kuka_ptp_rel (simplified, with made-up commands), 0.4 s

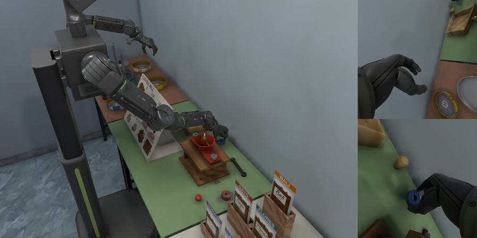R joints 37 17 -52 47 13 -34 21, 617 -198 38, 6 -24 -97, 96 26 0, 22, tips 13 15 105, 12 62 105, 5 37 54, -8 34 48, -18 34 44. L joints 54 91 -67 113 73 -38 -9, 473 420 332, 16 25 -96, -84 54 0, 35, tips 13 -15 104, 20 -63 105, 6 -63 105, -8 -34 56, -18 -33 50. Torso joints 864. Base. Camera -56 -1264 1058, 31 76 -57, 91 -41 -5

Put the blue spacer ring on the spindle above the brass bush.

R: PTP_REL {A1 -2.62, A2 13.15, A3 1.84, A4 27.08, A5 4.54, A6 -15.67, A7 1.87}
R: GRIP(7.1)
R: SET_thumb({thumb_x -1.0, thumb_y -0.2, thumb_z 0.1})
R: SET_middle({middle_x 0.0, middle_y -0.1, middle_z -0.9})
R: SET_ring({ring_x 0.1, ring_y 1.3, ring_z -1.0})
R: SET_little({little_x -0.4, little_y 1.0, little_z -0.8})
L: PTP_REL {A1 0.02, A2 0.00, A3 0.02, A4 -0.11, A5 0.21, A6 0.00, A7 -0.20}
